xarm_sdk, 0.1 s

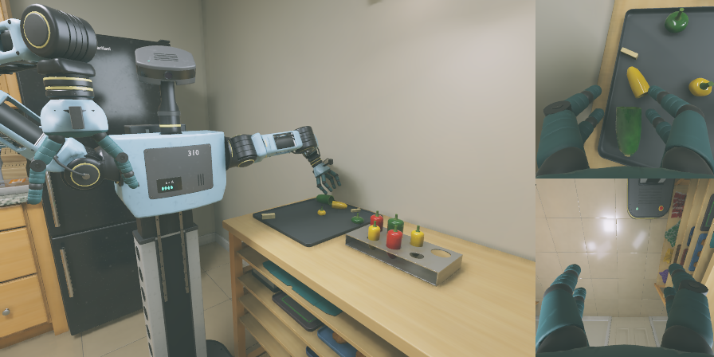R 381 -250 1219, 0 0 -100, 0 100 0, 112, tips 19 -66 131, 19 66 131, -19 66 131, -19 -66 131. L 29 782 959, 54 22 -81, 14 -98 -18, 60, tips 19 38 131, 19 -38 131, -19 -38 131, -19 39 131. Base. Camera 906 -276 1330, -78 58 -23, 60 80 -1
right.set_servo_cartesian([381.4, -249.6, 1219.0, 179.9, -0.1, 180.0])
right.set_gripper_position(850)
right.move_thumb(18.6, -65.8, 131.2)
right.move_index(18.6, 65.7, 131.2)
right.move_middle(-18.6, 65.7, 131.2)
right.move_ring(-18.6, -65.7, 131.2)
left.set_servo_cartesian([29.1, 782.4, 959.2, -167.8, -33.9, 1.0])
left.set_gripper_position(459)
left.move_thumb(18.5, 38.3, 131.2)
left.move_index(18.6, -38.2, 131.3)
left.move_middle(-18.6, -38.0, 130.8)
left.move_ring(-18.6, 38.6, 131.1)
base.move(0.0, 0.0, 0.0)

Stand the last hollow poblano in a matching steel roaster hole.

right.set_servo_cartesian([381.1, -249.5, 1219.1, 179.9, -0.1, 180.0])
left.set_servo_cartesian([28.6, 782.8, 954.3, -167.7, -33.8, 0.9])
left.set_gripper_position(460)
left.move_thumb(18.5, 38.5, 131.2)
left.move_index(18.6, -38.2, 131.1)
left.move_middle(-18.6, -38.3, 130.9)
left.move_ring(-18.6, 38.9, 131.1)
